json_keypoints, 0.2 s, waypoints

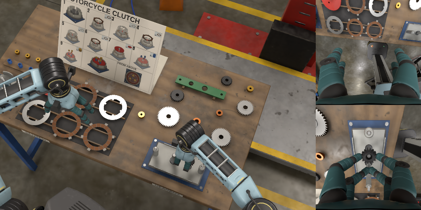R 460 -181 91, 0 0 -100, -100 10 0, 28, tips 19 -21 130, 19 24 130, -19 7 129, -19 -3 129. L 433 200 307, 0 0 -100, 0 -100 0, 112, tips 19 66 131, 19 -66 131, -19 -66 131, -19 66 131. Base. Camera -24 -207 1466, 43 11 -90, 28 -96 1
{"right": {"points": [460.1, -180.3, 211.4, 484.2, -182.9, 91.4, 436.4, -178.3, 91.3], "thumb": [18.6, -20.5, 129.7], "index": [18.6, 23.7, 130.5], "middle": [-18.6, 7.3, 129.3], "ring": [-18.6, -3.1, 128.8]}, "left": {"points": [432.7, 200.0, 427.4, 433.0, 133.9, 307.6, 432.9, 265.6, 307.3], "thumb": [18.6, 66.1, 131.0], "index": [18.6, -66.1, 131.1], "middle": [-18.6, -66.1, 131.1], "ring": [-18.6, 66.1, 131.0]}, "base": [0.0, 0.0, 0.000]}

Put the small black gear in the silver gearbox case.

{"right": {"points": [459.8, -181.0, 184.4, 476.8, -182.7, 64.4, 443.7, -179.5, 64.3], "thumb": [18.6, -7.3, 124.9], "index": [18.6, -1.0, 121.4], "middle": [-18.6, -11.9, 118.5], "ring": [-18.6, 14.3, 117.9]}, "left": {"points": [432.5, 199.9, 427.5, 432.9, 133.7, 307.7, 432.8, 265.4, 307.3]}}
